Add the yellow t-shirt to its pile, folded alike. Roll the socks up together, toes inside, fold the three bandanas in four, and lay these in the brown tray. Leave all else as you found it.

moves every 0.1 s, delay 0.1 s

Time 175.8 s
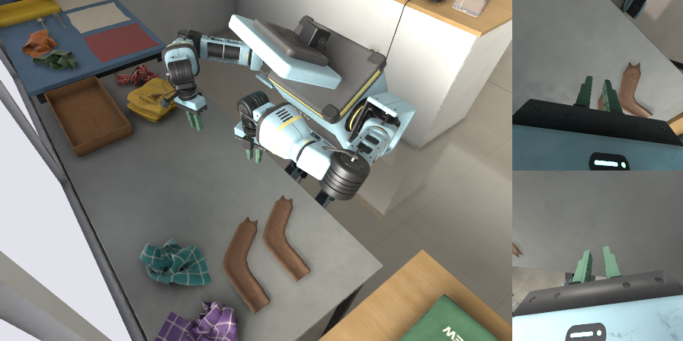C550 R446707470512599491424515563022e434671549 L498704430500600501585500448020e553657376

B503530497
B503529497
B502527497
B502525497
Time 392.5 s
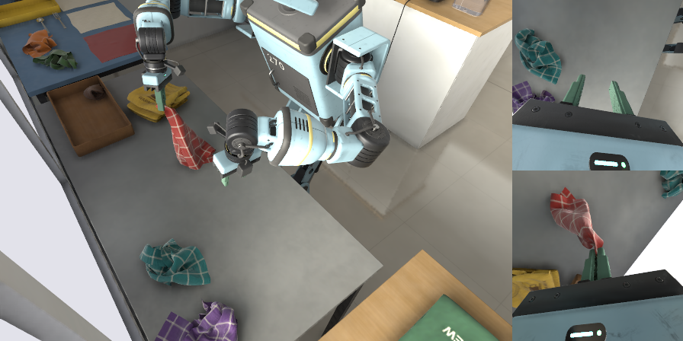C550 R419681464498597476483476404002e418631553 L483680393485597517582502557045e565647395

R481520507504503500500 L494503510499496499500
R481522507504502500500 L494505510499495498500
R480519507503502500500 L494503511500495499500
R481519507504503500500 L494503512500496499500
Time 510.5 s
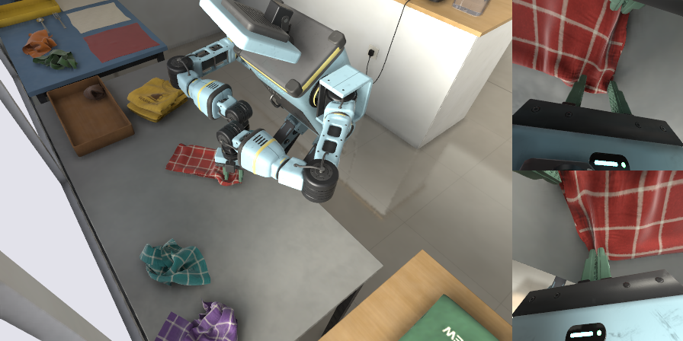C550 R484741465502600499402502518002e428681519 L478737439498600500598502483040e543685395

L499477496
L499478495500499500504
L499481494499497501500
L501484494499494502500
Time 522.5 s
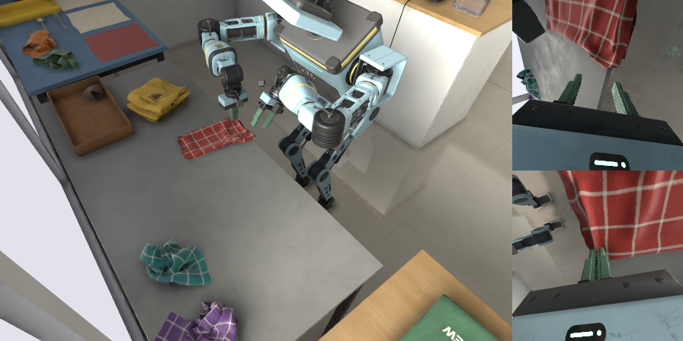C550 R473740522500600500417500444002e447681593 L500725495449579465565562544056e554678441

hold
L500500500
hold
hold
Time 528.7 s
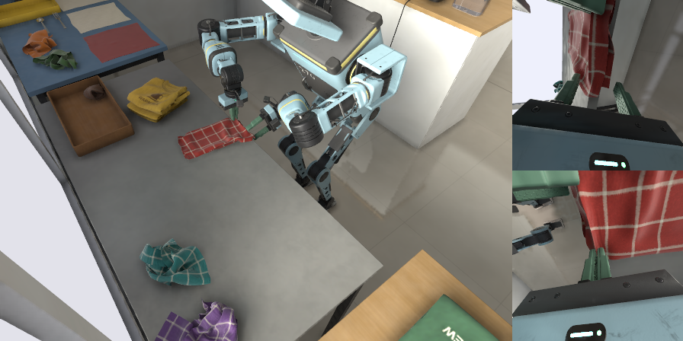C550 R473740522500600500417500444002e446682594 L492742503420538455533592519062e540693456

L497500497498500504500
L496500497
L495500497
L495499497
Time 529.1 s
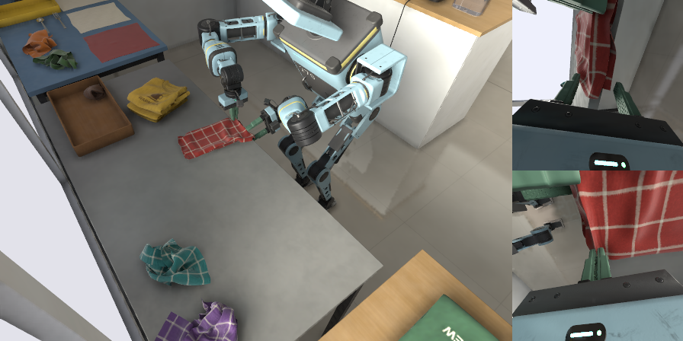C550 R473740522500600500417500444002e446682594 L490742502417531453527595516062e539694458

L496499497
L497500498
hold
hold
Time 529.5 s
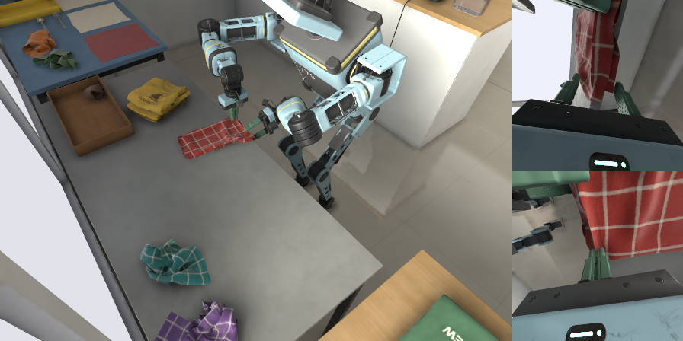C550 R473740522500600500417500444002e446681594 L489742501417531453527595516062e539693457

hold
L500500500499500500506
L500501501
L500502502499501501500
L499503503499502502500
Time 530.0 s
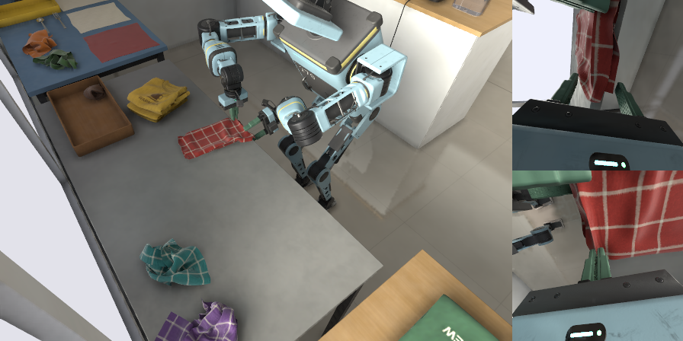C550 R473740522500600500417500444002e446681594 L488742501417530453527595515068e539693457

L499503504499503502500
L498503504499503501500
L497502503500502501500
L495500501
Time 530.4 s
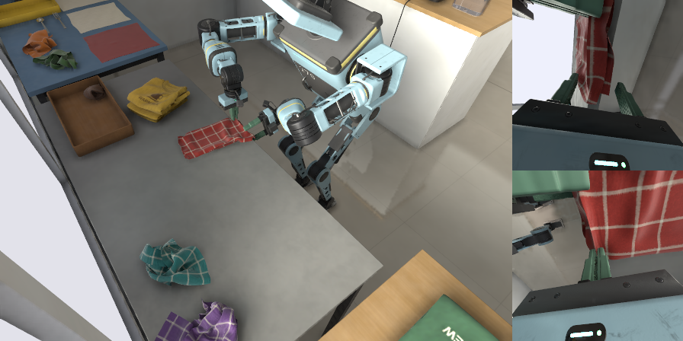C550 R473740522500600500417500444002e446681594 L488744503415528456525596512068e538694458

L494500500500501500500
L494500499
L495500498
L495499498e498496502
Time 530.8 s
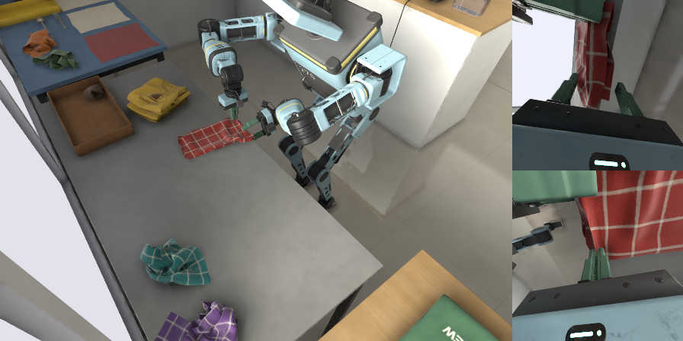C550 R473740522500600500417500444002e446681594 L486744503414527457525596512068e538693458

L495499498
L495500498
L495500497
L496500497
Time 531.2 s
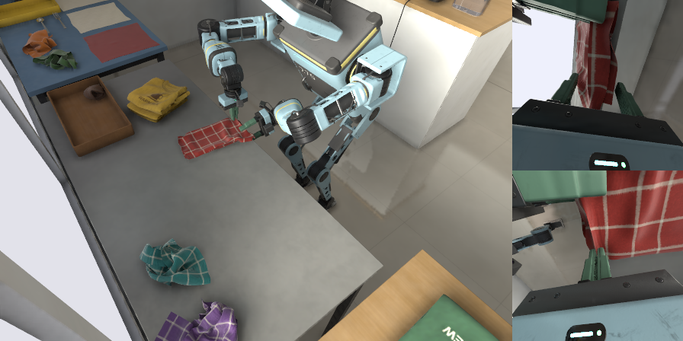C550 R473740522500600500417500444002e446682594 L483744502414528457525596512068e538692458

hold
L499499500
hold
L500500500
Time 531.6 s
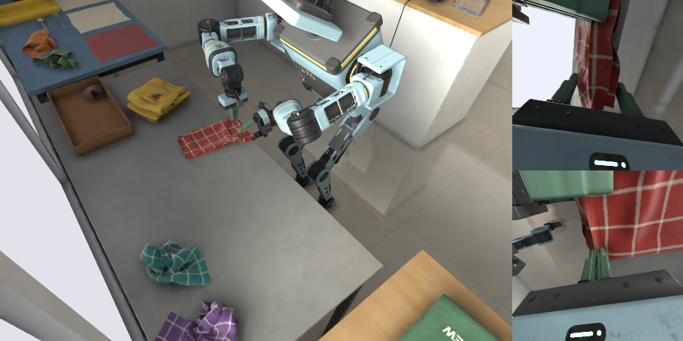C550 R473740522500600500417500444002e446682594 L482743501414527457525596512068e538691458

hold
L500500500500500500496
hold
L501499500
L501497500
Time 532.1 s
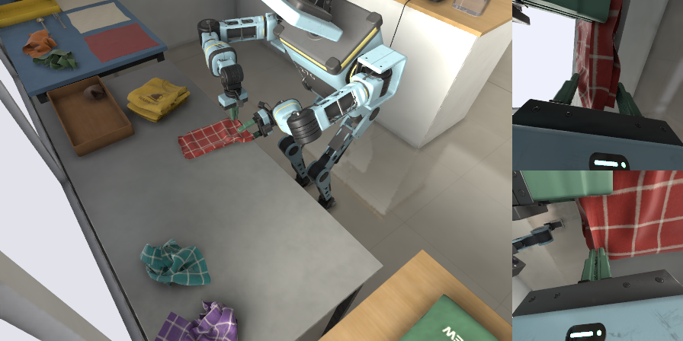C550 R473740522500600500417500444002e446682594 L482743501414527457525596512064e538691458

L502496501500500500493
L503496502
L503497502
L504498502
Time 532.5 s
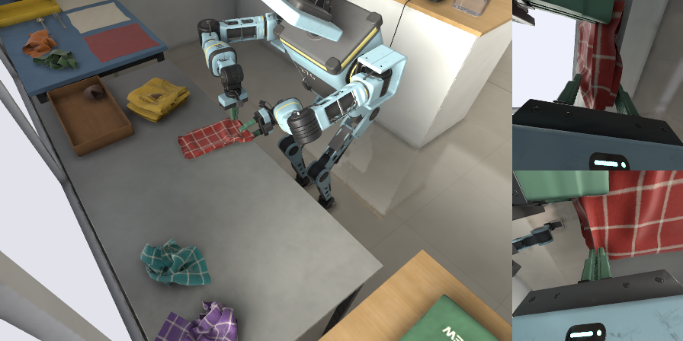C550 R473740522500600500417500444002e446682594 L483742502414527457525596512057e538691457

L505498503500500500493
L504497503
L500500500500500500493
L500501500
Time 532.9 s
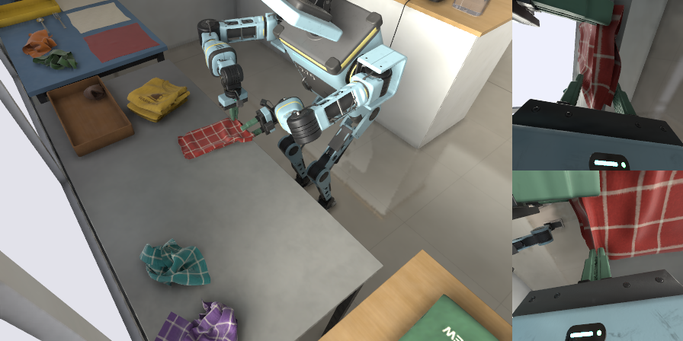C550 R473740522500600500417500444002e446682594 L485741502414528457525596512051e538691458

L499498499500499501493
hold
L499496499499500501496
hold
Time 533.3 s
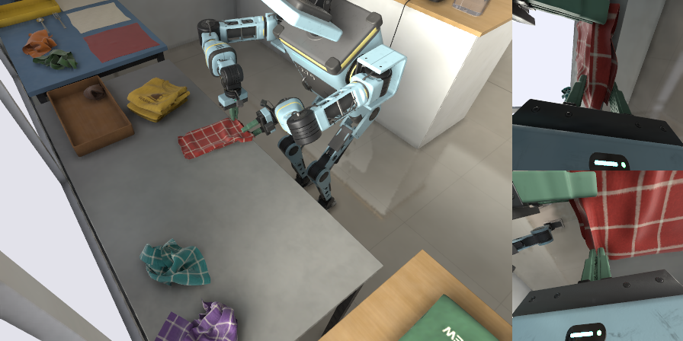C550 R473740522500600500417500444002e446682594 L485743503414529457526596513040e538692458

hold
L499495500
hold
L500495501
L501495501498500503500
L502495502
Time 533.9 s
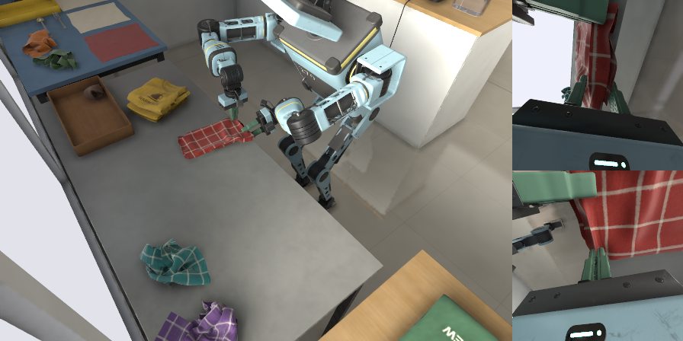C550 R473740522500600500417500444002e446682594 L485743503414529457526596513038e538692458

L504494503
L505493504
L505492504
L505491504
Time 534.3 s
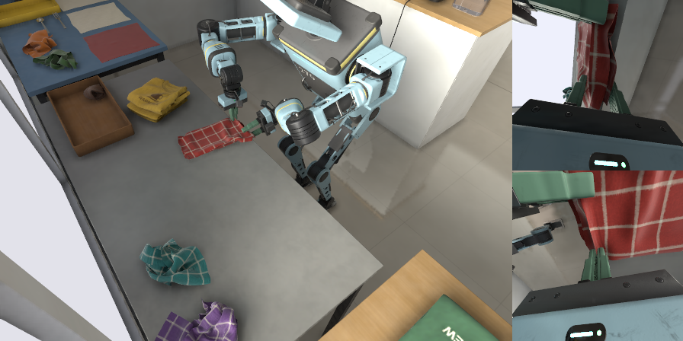C550 R473741522500600500417501444002e446682594 L485743503414527457524596512039e538693458

L505489504499500501509
L506487504
L506486505
L506485505
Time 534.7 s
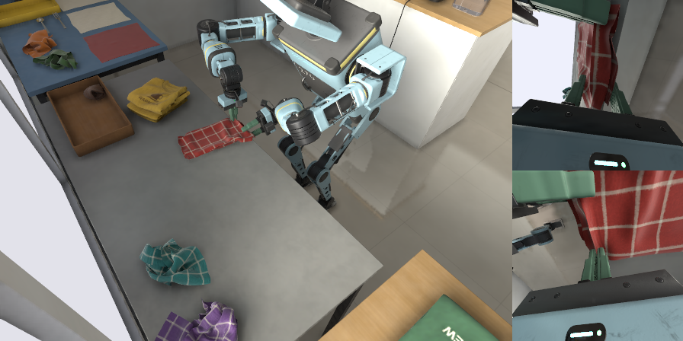C550 R473741522501600500417501444002e446682594 L485742503414528457525596513043e538692458

L506483505
L506481505
L506480505
L506479505498500503490
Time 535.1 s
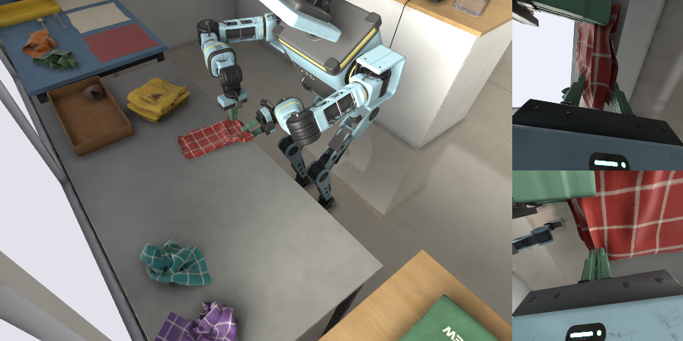C550 R473741522501600500417501444002e446682594 L485742503414529458526596513045e539692457

L506478505
L506477505
L503498502500500501500
hold
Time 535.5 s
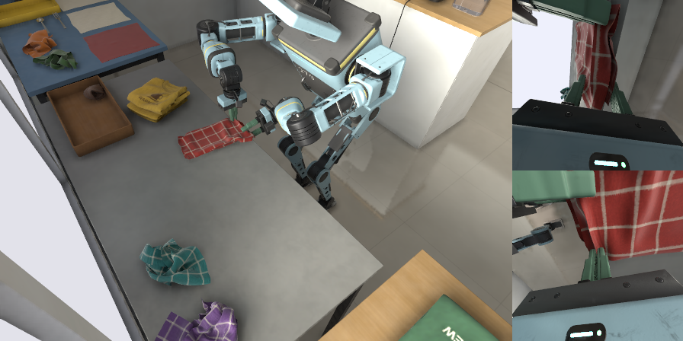C550 R473741522501600500417501444002e446682594 L485742503415531458527595514041e539692457

L502495501498500501506
hold
hold
hold
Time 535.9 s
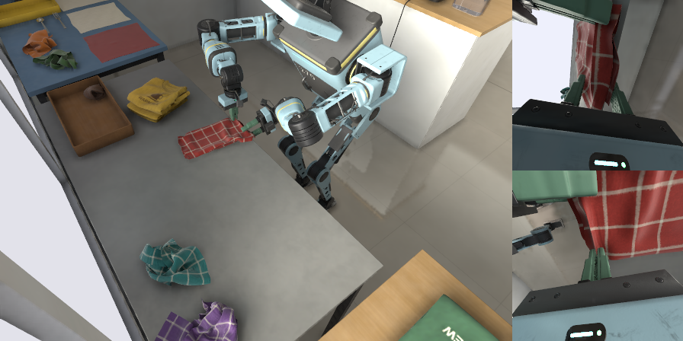C550 R473740522500600500417500444002e446682594 L485742503414530458526595514044e540692456

L501500500500500500500
hold
hold
R500499500
L500500500500500500500
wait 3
